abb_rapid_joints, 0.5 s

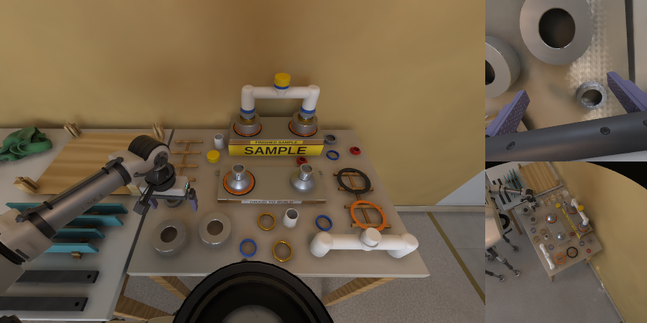R joints -104 97 95 128 -92 -82 -27, 531 243 873, -1 0 -100, -5 100 0, 110. Torso joints 631. Base. Camera 252 9 1419, 65 8 -75, 11 -99 0
MoveAbsJ [-103.6,96.5,95.4,128.3,-91.6,-81.9,-27.3], vmax, fine, tool0;
g_MoveTo 110.0;
Set_torso [631.4];
Set_base [0.0,0.0,0.0];

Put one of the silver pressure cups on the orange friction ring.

MoveAbsJ [-103.1,96.5,95.7,128.0,-91.5,-81.9,-27.4], vmax, fine, tool0;
Set_base [-71.9,-2.3,0.1];
